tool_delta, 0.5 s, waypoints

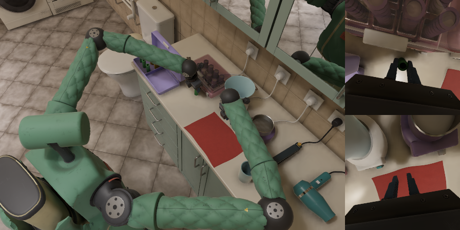R 259 1086 734, 17 98 9, 49 0 -87, 24. L 104 1120 983, 25 95 17, 53 1 -85, 24. Base. Camera 1990, -3 81 58, 100 3 0

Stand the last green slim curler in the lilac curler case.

R500500500 L533438326500500500490 B500500500
